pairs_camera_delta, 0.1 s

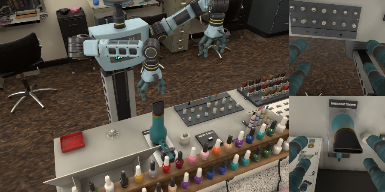R 34 -14 1031, 3 79 62, 91 -27 31, 78, tips 19 -46 131, 19 48 131, -19 48 131, -19 -48 131. L 328 -219 1103, 4 79 61, -91 28 -31, 78, tips 19 46 131, 19 -48 131, -19 -48 131, -19 48 131. Base. Camera 929, -4 -79 -61

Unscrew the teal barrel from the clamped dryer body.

R: position x=+26 y=+18 z=-6 rotation rx=-0.4 ry=+0.3 rz=-0.3 grip=-18 thumb thumb_x=+0 thumb_y=+7 thumb_z=+0 index index_x=+0 index_y=-10 index_z=+0 middle middle_x=+0 middle_y=-10 middle_z=+0 ring ring_x=+0 ring_y=+10 ring_z=+0 | L: position x=-21 y=+68 z=+11 rotation rx=-0.5 ry=+0.9 rz=+1.0 grip=-21 thumb thumb_x=+0 thumb_y=-11 thumb_z=+0 index index_x=+0 index_y=+12 index_z=+0 middle middle_x=+0 middle_y=+12 middle_z=+0 ring ring_x=+0 ring_y=-12 ring_z=+0 | base forward=+0 left=+0 turn_left=+0.0
